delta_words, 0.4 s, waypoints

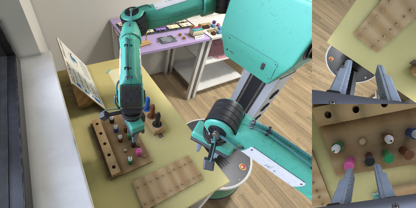R -42 624 421, 1 100 0, -46 0 89, 34. L 202 532 308, 10 98 15, -84 0 54, 40. Base. Camera 733, 6 72 69, 100 -8 0

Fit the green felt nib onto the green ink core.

R left 1 down 21 near 62 tipleft 1 L right 0 B500500500
